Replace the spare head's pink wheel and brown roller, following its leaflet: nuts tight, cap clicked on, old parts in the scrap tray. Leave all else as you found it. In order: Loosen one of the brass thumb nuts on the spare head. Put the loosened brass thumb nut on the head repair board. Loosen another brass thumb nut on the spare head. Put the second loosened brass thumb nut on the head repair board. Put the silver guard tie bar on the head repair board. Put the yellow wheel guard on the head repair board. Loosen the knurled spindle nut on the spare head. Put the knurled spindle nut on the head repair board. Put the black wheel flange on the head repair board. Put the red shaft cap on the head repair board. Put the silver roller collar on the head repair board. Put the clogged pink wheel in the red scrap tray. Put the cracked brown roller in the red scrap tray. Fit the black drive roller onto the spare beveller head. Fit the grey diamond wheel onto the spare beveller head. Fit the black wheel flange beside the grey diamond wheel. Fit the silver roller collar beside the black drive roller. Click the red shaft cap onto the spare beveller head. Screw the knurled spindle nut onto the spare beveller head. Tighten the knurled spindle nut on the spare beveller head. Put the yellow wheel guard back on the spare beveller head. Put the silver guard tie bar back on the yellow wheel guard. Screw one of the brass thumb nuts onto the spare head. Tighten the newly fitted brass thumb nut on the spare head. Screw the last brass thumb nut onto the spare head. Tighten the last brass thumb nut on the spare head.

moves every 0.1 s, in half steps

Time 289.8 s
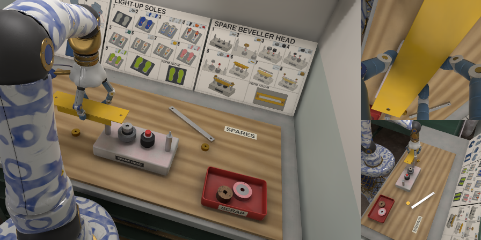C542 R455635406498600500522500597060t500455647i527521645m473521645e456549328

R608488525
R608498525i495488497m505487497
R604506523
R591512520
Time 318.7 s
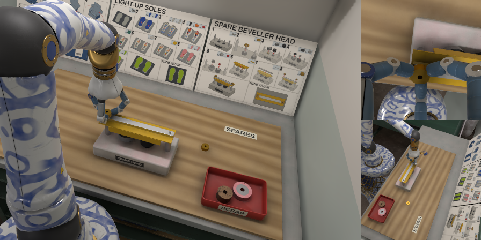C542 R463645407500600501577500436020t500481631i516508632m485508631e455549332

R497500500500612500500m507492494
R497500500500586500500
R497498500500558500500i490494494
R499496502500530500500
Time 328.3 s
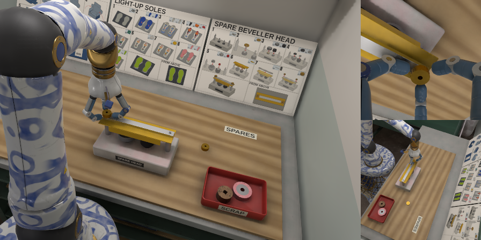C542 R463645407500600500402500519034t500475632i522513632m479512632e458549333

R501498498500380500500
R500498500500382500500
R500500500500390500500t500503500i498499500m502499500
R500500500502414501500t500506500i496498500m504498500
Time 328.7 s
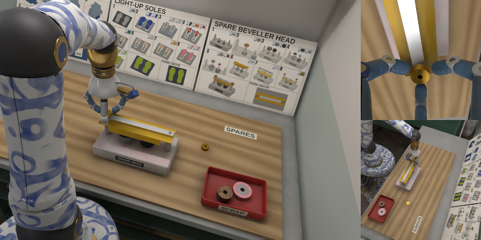C542 R463645407500600499428500431034t500475632i521513632m479512632e458549333

R501500498502444501500
R498500499501472498500t500504500i496498500m504498500
Rt500500499i498498499m502499499
Rt500507495i489493492m511493492
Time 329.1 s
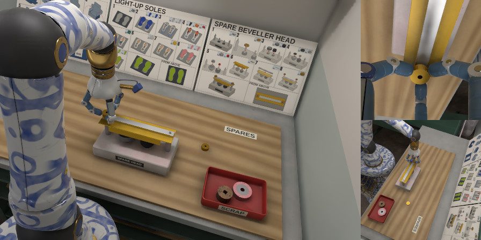C542 R463645407501600500449501414024t500480633i517510632m483510632e459549332

Rt500516488i479488482m521488482
R500498500500504500500t500520485i476486477m524486477
R500498500500518500500t500518487i478487480m522487480
R500498500500538500500t500517488i479488482m521488482
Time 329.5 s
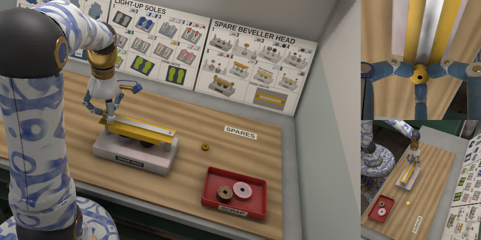C542 R463645407501600500444501417020t500481631i515509630m485509630e459549332

R500498500500570500500t500515490i481489484m520489484
R500498500500598500500t500513491i483490486m518490486
R501498498500614500500t500512492i485491488m516491488
R501498498500618500500t500510493i487492490m514492490
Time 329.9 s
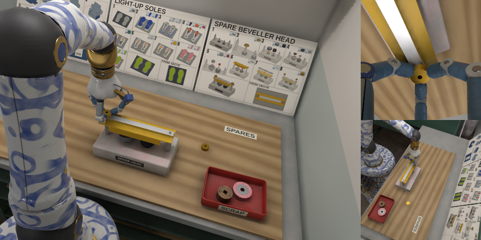C542 R463645407501600500410501457020t500481631i515509630m485509631e458549332

R501498498500620500500t500509494i488492491m513493491e492500501
R501498498500622500500i489493492m512493492
R501498498500620500500t500508495m511493492
R501498496500620500500
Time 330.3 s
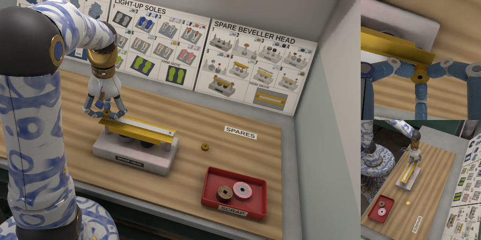C542 R463645407500600500414500552020t500481631i515509631m485509631e457549333

R501498496500620500500i490494493
R501498496500622500500
R501498496499622502500t500507495
R501498496499622502500
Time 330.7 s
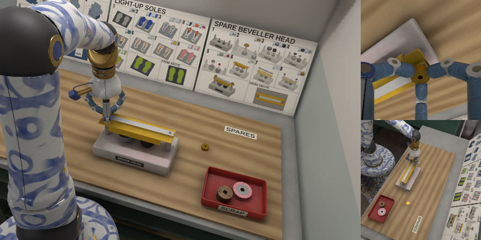C542 R463645407500600500485500599020t500482631i515509631m485510631e457549333

R500498497500620500500m510493492
R498498496500620500500
R498498496500620500500
R498498496499622502500
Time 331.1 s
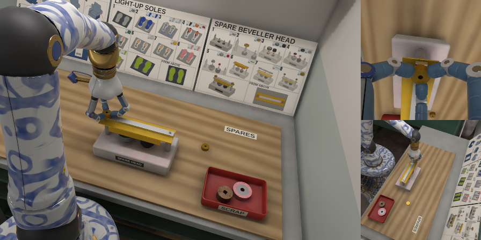C542 R463645407500600500567500574020t500482631i515509631m485510631e456549333

R498498496500620500500
R498498496500620500500
R497498497500620500500i489493492m510492492
R497498497499620502500
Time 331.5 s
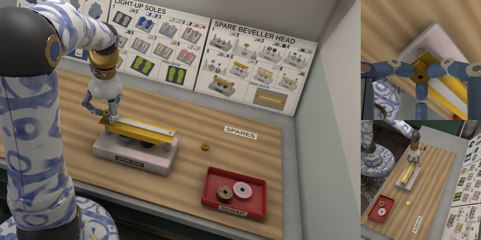C542 R463645407500600501600500496020t500482631i515509631m485510631e456549332

R498498499499620502500
R498498499500620500500
R498498499498618499500
R498498499500612500500t500506496i491495494m508493494
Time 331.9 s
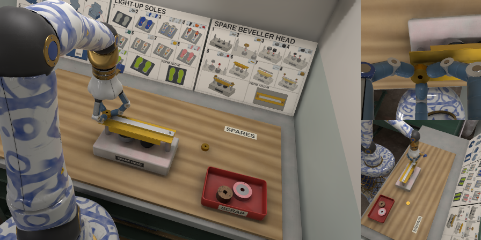C542 R463645407500600500561500421020t500481631i515509631m485509631e456549332

R497498500500586500500t500502499i497498498m503498498
R497498500500554500500t500499500i500501500m500501500e490500502
R499498502500510500500t500499500i501501500m499501500
R500498500500470500500t500498500i502501500m498501500
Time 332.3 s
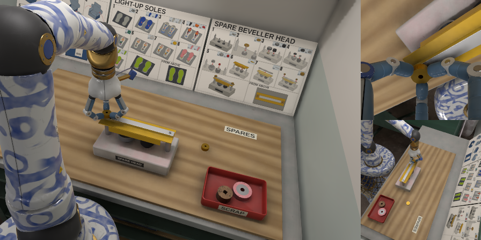C542 R463645407500600501525500403023t500480631i517510631m485511631e454549332

R501500498500432500500t500497500i502501500m497501500
R500500500500402500500t500496500i503502500m496502500
R500500500500386500500i503502500
R500498500500380500500i502501500m498501500
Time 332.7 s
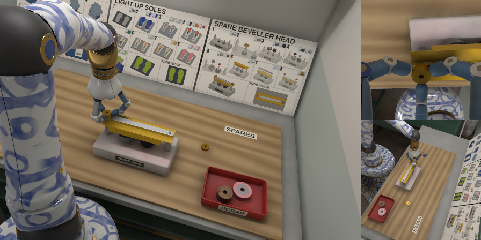C542 R463645407500600500577500437030t500476632i520511631m481512631e455549333

R500498500500378500500m498500501
R500500500500380500500t500499501i501501501m498500501
R500500500500380500500i501501501
R500500500500380500500
